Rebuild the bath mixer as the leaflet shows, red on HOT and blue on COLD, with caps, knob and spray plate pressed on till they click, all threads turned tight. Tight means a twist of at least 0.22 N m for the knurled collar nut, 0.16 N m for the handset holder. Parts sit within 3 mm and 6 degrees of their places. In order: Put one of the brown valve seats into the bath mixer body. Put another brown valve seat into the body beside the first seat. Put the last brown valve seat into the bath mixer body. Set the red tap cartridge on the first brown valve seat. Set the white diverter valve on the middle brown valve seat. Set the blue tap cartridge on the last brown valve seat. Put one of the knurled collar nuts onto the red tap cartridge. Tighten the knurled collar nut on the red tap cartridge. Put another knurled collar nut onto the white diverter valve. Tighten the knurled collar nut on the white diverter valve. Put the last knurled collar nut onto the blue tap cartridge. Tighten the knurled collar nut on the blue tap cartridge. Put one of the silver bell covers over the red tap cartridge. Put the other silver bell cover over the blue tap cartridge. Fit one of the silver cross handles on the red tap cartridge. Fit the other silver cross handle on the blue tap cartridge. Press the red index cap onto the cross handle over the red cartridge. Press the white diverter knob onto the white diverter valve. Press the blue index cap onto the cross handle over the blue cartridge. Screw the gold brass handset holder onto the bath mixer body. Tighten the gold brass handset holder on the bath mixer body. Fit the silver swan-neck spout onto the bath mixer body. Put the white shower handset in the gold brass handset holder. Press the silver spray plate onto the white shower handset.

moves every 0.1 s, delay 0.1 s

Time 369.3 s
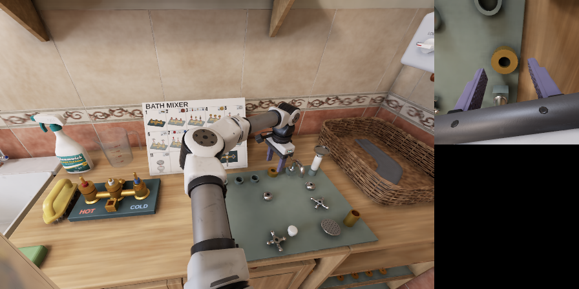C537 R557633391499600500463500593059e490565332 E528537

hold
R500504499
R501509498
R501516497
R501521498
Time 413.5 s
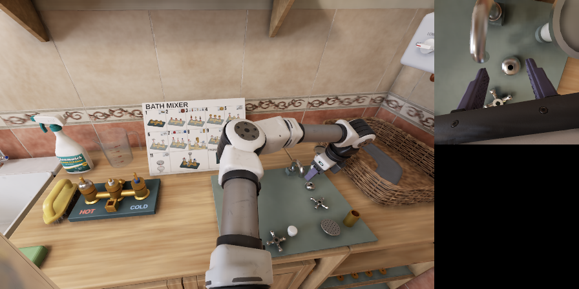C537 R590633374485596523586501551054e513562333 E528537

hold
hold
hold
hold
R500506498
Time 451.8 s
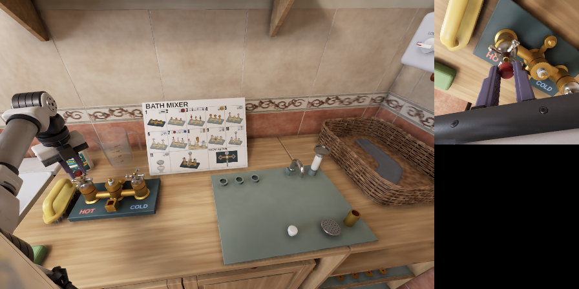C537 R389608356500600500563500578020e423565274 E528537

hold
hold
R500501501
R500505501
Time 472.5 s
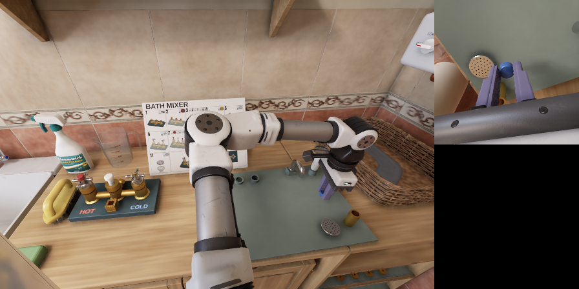C537 R577620346500600501505499600019e486554328 E528537

R440495506
R441494506e449501479
R441494507
R441495507
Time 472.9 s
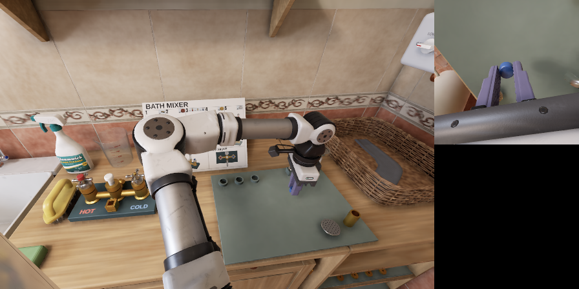C537 R551618349500600500505500600019e465554319 E528537

R441495506
R441495506
R441494506
R440495506
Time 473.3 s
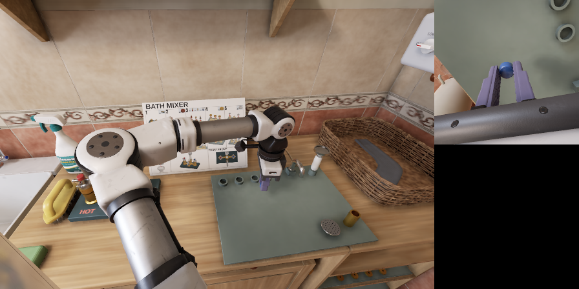C537 R527616351500600500505500600019e448554307 E528537

R441494506
R441495506
R441494506
R440495506
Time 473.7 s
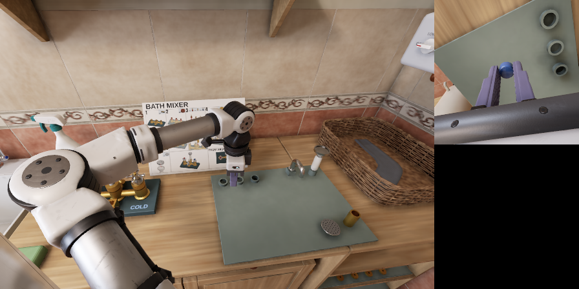C537 R506614353500600500505500600019e436555293 E528537

R441494506
R441495506
R441494506
R441495506
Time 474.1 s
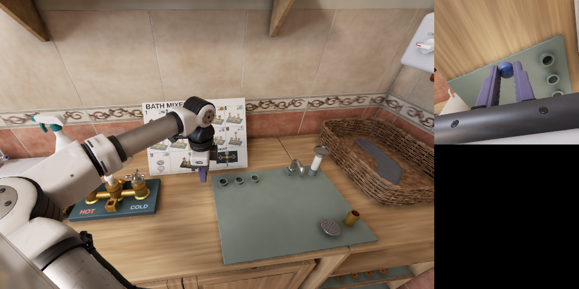C537 R480611356501600500505500600019e428557281 E528537

R441495506
R440495506
R440494506
R441494506
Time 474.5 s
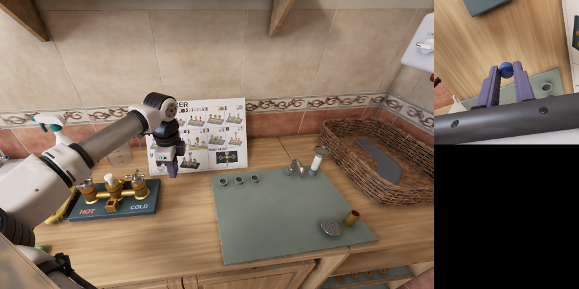C537 R459609358501600500505500600019e425558274 E528537

R442495506
R444496506
R456500505500500501500
R470504503
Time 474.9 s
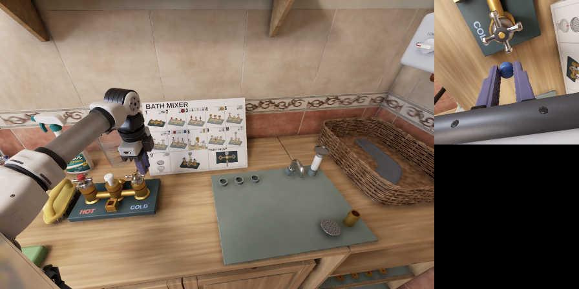C537 R436607360501600500505500600019e424560271 E528537

R486504502
R495502501
R500500500
hold
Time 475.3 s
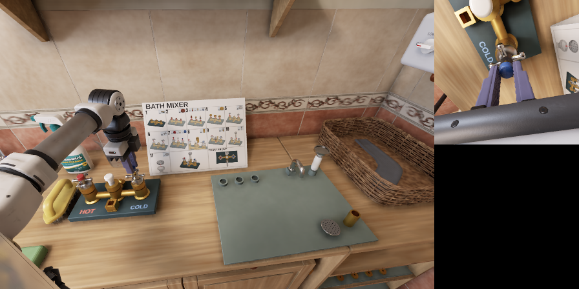C537 R431608361500600500505500600019e424560271 E528537

hold
R501505500
R501510500
R501512500
R500509500
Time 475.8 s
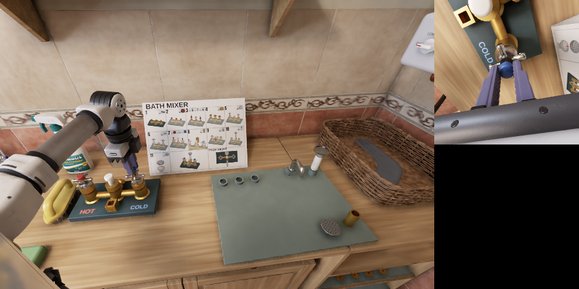C537 R431611361500600500505500600019e423562271 E528537

R500507500
R500507500
R500508500
R500510500
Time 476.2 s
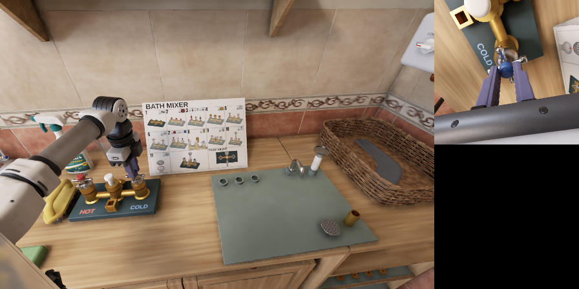C537 R431613361500600501505499600019e423563271 E528537

hold
hold
R500504500
R500500500
hold
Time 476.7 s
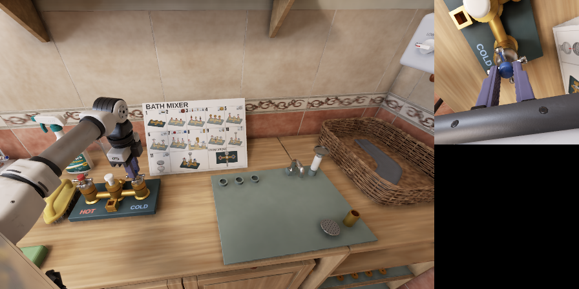C537 R431613361500600500505500600019e423563271 E528537

R500499500
hold
hold
R500499500500500500510
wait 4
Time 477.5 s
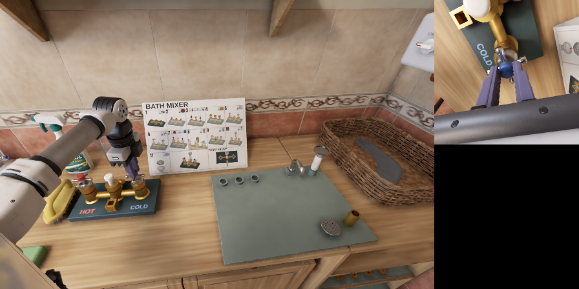C537 R431613361500600500505500600029e423563271 E528537

hold
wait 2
R506491499500499500500
R515483497500498500515
R532484495500495500500
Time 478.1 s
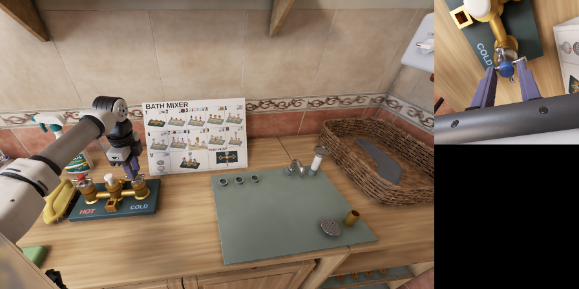C537 R433611361500600500505500600029e423561271 E528537

R548494493500492500500
R558501492500491500500
R561504491500490500500
R561505491500490499500
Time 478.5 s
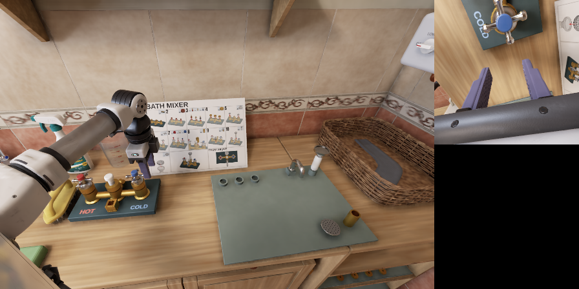C537 R451609358499600500494500600044e424558272 E528537

R561506491500490499500
R560506491500491499500
R560506491500491500500
R560506491500491499500
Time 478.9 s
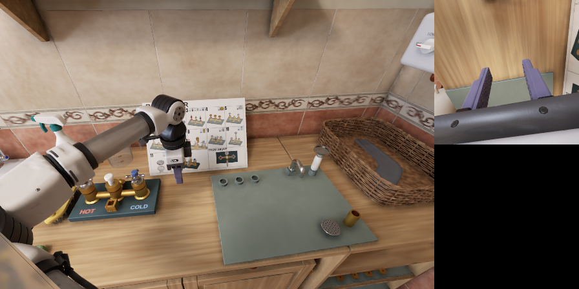C537 R475611354500600500481500598044e428555279 E528537

R560506491500490499500
R560506491499490499500
R560506491500490500500
R561506491500491500500
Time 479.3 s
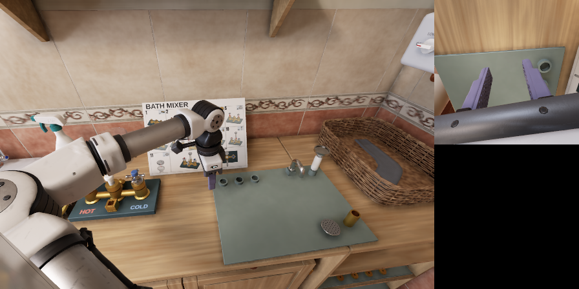C537 R499613351500600500468500595044e435552290 E528537

R560506491500491499500
R560505491500491499500
R560505491500490499500
R561506491500490500500e536503537
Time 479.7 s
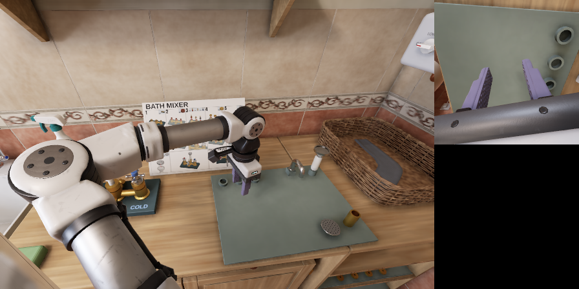C537 R523616347500600500456500590044e447549304 E528537

R560506491500490499500e539513538
R560506491500491499500e541511535
R560506491500491499500
R560506491500491500500
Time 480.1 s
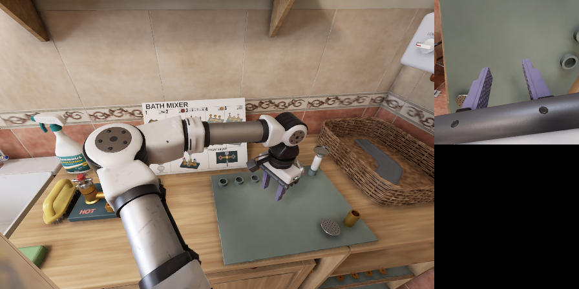C537 R550618343500600500443500582044e464552318 E528537

R560506491500490500500
R560506491500490500500
R560506491501490499500
R560505491501491499500
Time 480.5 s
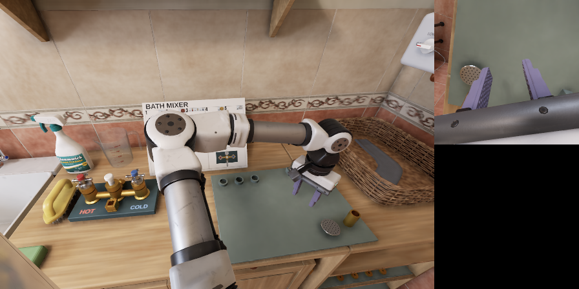C537 R571621340499600499433500574044e486552327 E528537

R560505491500491499500
R560506491500491500500
R557507491500491500500
R546509492501493499500
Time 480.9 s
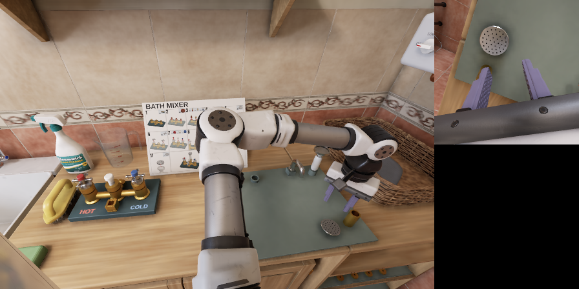C537 R595623336499600499424500565044e509554331 E528537

R532510495501495499500
R516507498
R505503500500499500500
hold
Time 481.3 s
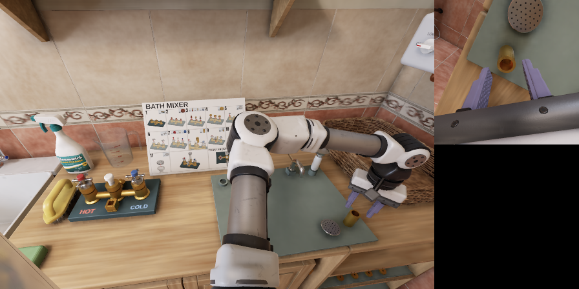C537 R607626334500600500420500560044e517555331 E528537

hold
hold
R500510500
R500520501
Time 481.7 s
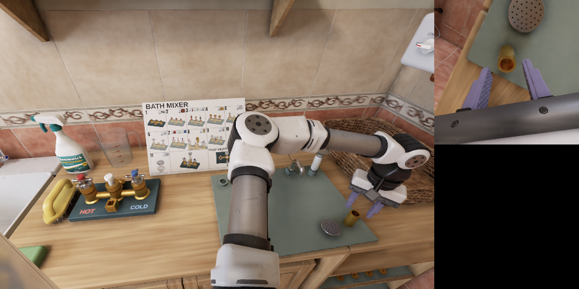C537 R607627335500600500420500560044e517556331 E528537

R500524501
R500519501
R500511500
hold
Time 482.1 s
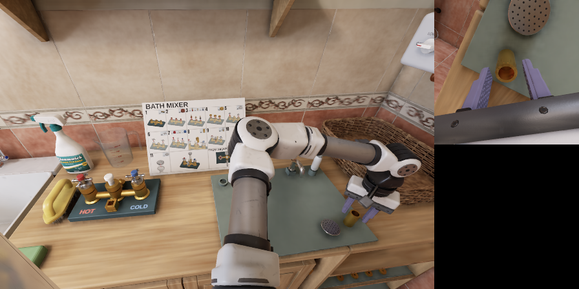C537 R607635335500600500420500560044e518560332 E528537

hold
R500500500500500500460
R500500500500500500460
R500500500500500500460
R500500500500500500462
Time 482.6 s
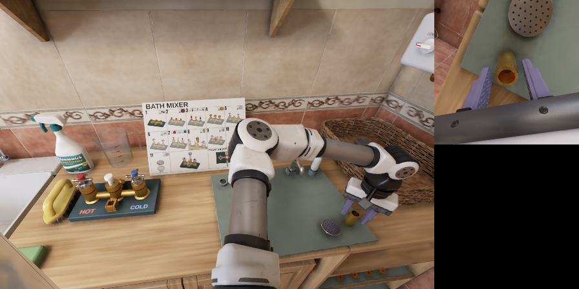C537 R607635335500600500420500560030e518560332 E528537

hold
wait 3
R496489501500499500500
R489478502500498500500
R472473506500496499500
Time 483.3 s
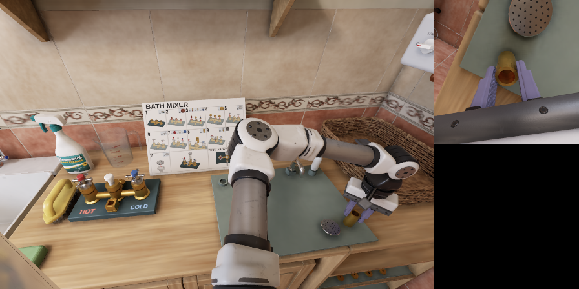C537 R606633335500600500420500560028e515557331 E528537

R456477508500494500500
R444482511500492500500
R442485511500492500500
R441487511499492500500
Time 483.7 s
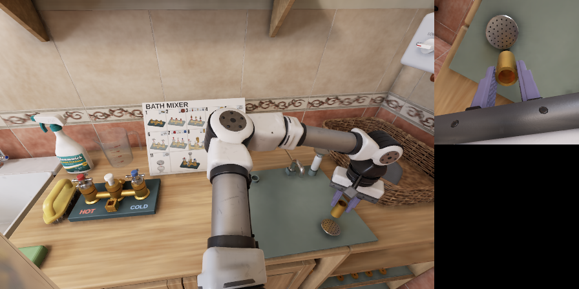C537 R588624338500600500415500553028e496551329 E528537

R441488511499492501500e445496487
R440488511499492501500e444509487
R441489511500492500500e445512484
R441488511500492500500
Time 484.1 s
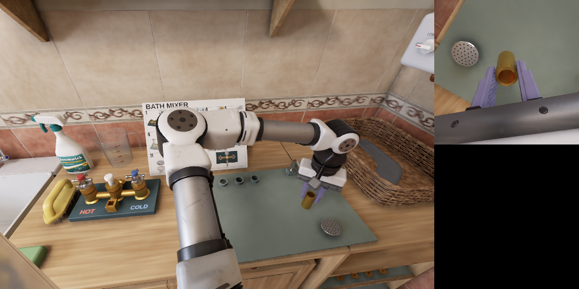C537 R565620343500600500410500543028e473553323 E528537

R441488511500492501500
R441487511500492501500
R441488511500492500500
R441488511500492500500
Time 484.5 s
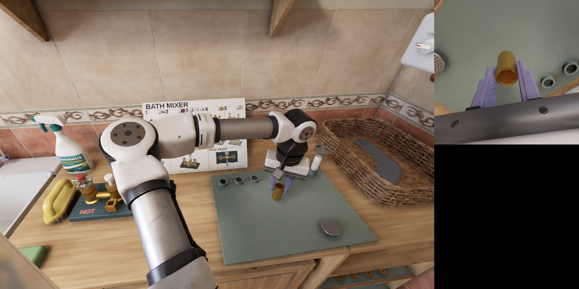C537 R541615347500600500405500533028e455551312 E528537

R441488511500492500500
R441487511500492501500
R441488511500492501500
R441488511500492500500
